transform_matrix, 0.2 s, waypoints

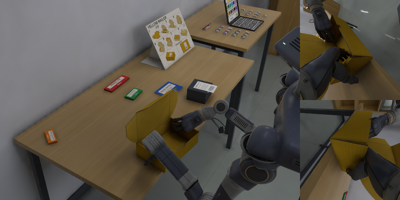R 523 -129 36, 79 -12 -60, 13 99 -2, 3, tips 12 35 123, 17 53 124, 5 53 125, -12 53 121, -28 53 109. L 518 94 23, 44 3 -90, 12 99 9, 80, tips 14 -2 126, 20 -101 125, 4 -94 125, -13 -92 121, -28 -93 107. Base. Camera -26 977 1040, 44 -70 -57, -84 -54 1
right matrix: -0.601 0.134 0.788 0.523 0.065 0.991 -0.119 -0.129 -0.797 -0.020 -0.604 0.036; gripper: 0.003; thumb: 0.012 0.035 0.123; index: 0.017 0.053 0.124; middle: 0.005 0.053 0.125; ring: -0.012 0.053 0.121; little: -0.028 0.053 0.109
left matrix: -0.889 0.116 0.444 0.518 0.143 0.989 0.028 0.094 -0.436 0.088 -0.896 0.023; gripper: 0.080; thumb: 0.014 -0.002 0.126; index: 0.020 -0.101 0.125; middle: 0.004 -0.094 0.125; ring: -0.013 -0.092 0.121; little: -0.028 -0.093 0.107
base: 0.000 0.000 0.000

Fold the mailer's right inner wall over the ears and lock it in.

right matrix: -0.588 0.137 0.797 0.526 0.066 0.990 -0.121 -0.132 -0.806 -0.019 -0.592 0.026; gripper: 0.000; thumb: 0.018 0.064 0.110; index: 0.020 0.038 0.117; middle: 0.005 0.044 0.120; ring: -0.012 0.049 0.119; little: -0.026 0.052 0.108
left matrix: -0.888 0.110 0.446 0.519 0.146 0.988 0.046 0.095 -0.436 0.106 -0.894 0.015; gripper: 0.066; thumb: 0.015 -0.004 0.126; index: 0.021 -0.095 0.126
